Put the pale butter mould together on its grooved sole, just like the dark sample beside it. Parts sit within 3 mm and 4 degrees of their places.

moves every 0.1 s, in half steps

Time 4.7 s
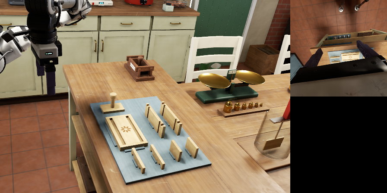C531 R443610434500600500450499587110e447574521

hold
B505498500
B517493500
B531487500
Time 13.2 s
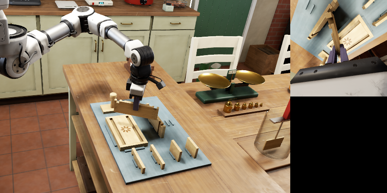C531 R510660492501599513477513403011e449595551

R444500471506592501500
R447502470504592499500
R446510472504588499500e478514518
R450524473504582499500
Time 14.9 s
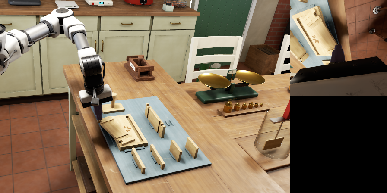C531 R476669482514598510409517461000e426600555

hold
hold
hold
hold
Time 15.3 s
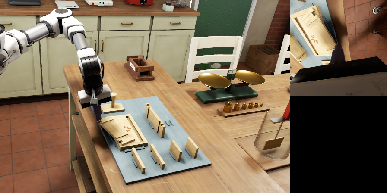C531 R476669482514598510409517461000e426600555

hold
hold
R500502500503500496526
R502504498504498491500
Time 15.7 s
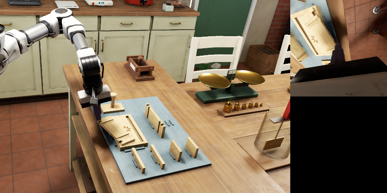C531 R476670482515598511409518461000e426600555

R504508499509496483500
R506510499513494476500
R507514497516494470500
R509514498518492467500
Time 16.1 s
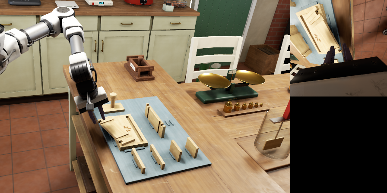C531 R477671482527595518414532460026e429598553

R509516498521490465500
R509514498521490463500
R507514497519492463500
R507512497519492463500
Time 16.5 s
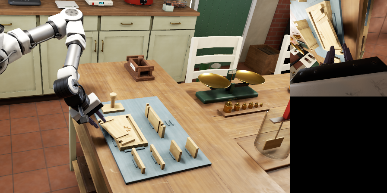C531 R479675481550579535430561462026e439597545

R505514495521492463500e570496429
R505514495521492465500e576478406
R505512497521492465500e575474392
R505510497519490465500e571486389
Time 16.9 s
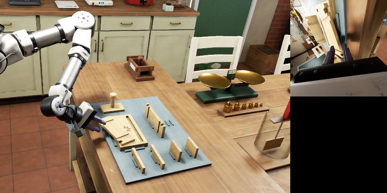C531 R480677481565558548450581470026e454595528

R505510497518490467500e561506397
R503506496515492472500e545518411
R500506498512496480500e531510432
R500504500506498487500e518496446
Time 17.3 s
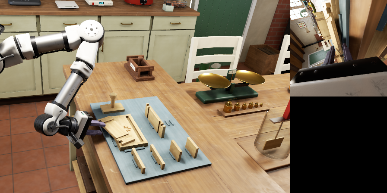C531 R481679480573538557469592477026e464597509

R500502500503498494500
hold
hold
hold
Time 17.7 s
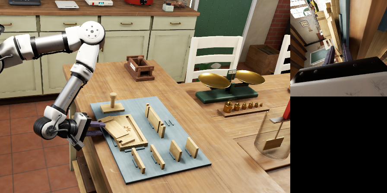C531 R481679480573535558472594478026e465596505

hold
R502500502
R505502505
R509502508
R511502508
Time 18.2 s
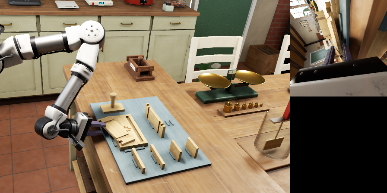C531 R481679481573535558472593478026e464595506

R511502508500498500500
R509502508
R509502508500498498500
R509502508
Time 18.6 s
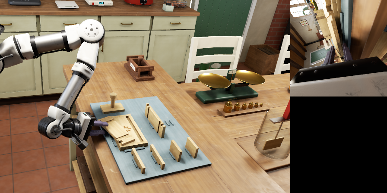C531 R483680483573535559473594478026e464595507

R509502508
R509502508
R509502508
R509504508
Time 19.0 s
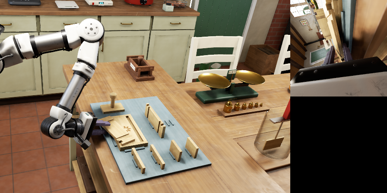C531 R485680484573535559473594478026e463594508

R509504508
R507504505
R504502503
R502500502
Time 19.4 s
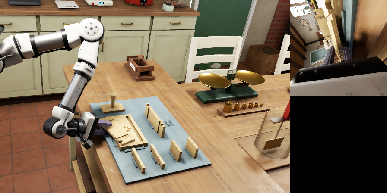C531 R487681485573535559473594478026e463594509

R502496502
R502492502
R502490500
R500488500
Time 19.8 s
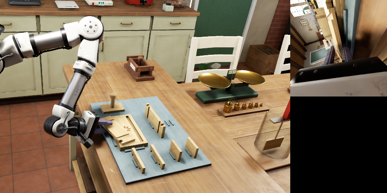C531 R487680486573535559473594478026e462593509

R500488500
R500488500
R502488500
hold
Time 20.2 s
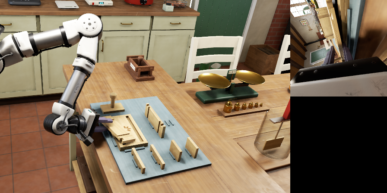C531 R487677486573535559473594478026e461590510

R500496500
R500500500502500500474
hold
R500500500
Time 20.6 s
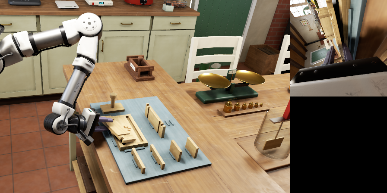C531 R487677486573534559473594479026e462590510

hold
hold
hold
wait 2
R500486500
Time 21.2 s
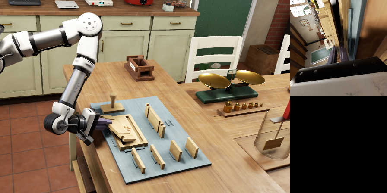C531 R487677486573534559473594479011e461590510

R500470500498500502500
R502450502495502507500
R504438503492504513500e448442560
R505446505486506522500e430458595
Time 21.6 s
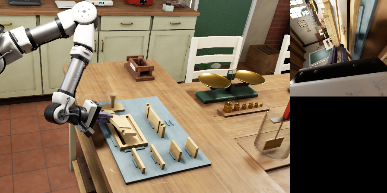C531 R487668486571540557468592476011e455581516

R507466507480508529500e423486612
R509486506478510533500e423512612
R509500506477510534500e428536607
R507508505477510536500e436558592
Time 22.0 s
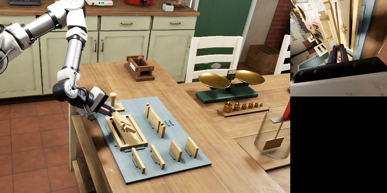C531 R489664487562564545446577466011e440582538

R507508505477510536500e441548577
R507506505479510537500e452530552
R505506505479510539500e459512535
R503504505481510539500
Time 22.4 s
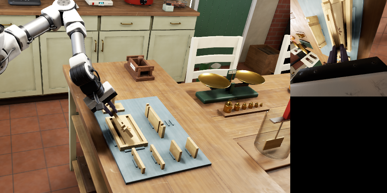C531 R490665488545584530426553460011e429589550

R503504505481510539500
R503504505483510538500
R503504505484510534500
R501506504489508526500
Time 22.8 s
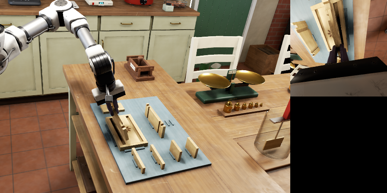C531 R491666489522596516412526460011e427592552

R500508502493504517500
R500508500
R500506502500500502500
hold
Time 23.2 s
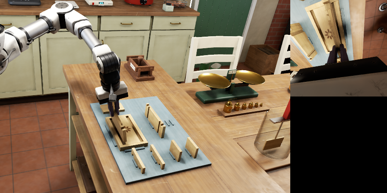C531 R491668490515598512410518461011e428594552

hold
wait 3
R500502498
R501506496
R501506496
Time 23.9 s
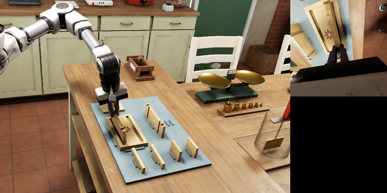C531 R491669489514598512410518461011e428594552

R500506498
R500506500
R500508500
R498506498
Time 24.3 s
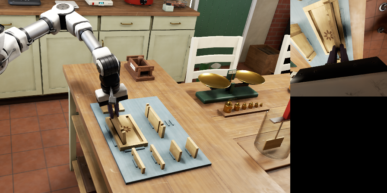C531 R491670489515598512410518461011e428595552

R497506493
R497506493499500504500
R502506498498500510500
R506508499495502515500
